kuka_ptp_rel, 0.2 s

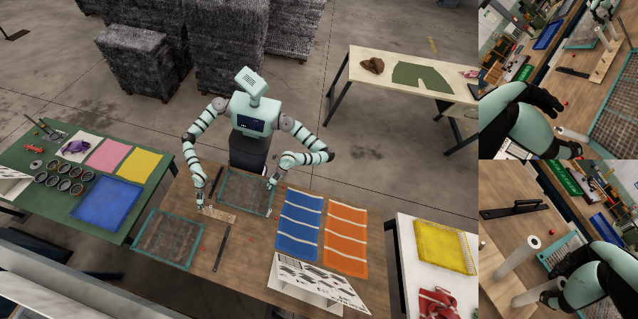R joints 70 39 -60 72 71 -68 56, 648 -133 928, 0 0 -100, 98 22 0, 17, tips 13 24 105, 18 52 105, 4 55 105. L joints 49 76 -26 127 99 -92 67, 449 240 1074, 0 0 -100, -94 33 0, 46, tips 12 -10 105, 18 -69 105, 3 -68 105. Torso joints 273. Base. Camera 976 190 2125, -51 -15 -85, -31 95 2

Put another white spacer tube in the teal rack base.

R: GRIP(9.5)
R: SET_thumb({thumb_x -0.9, thumb_y 2.7, thumb_z 0.0})
R: SET_index({index_x 0.0, index_y -2.9, index_z 0.1})
R: SET_middle({middle_x 0.0, middle_y -2.4, middle_z 0.0})
L: GRIP(46.1)
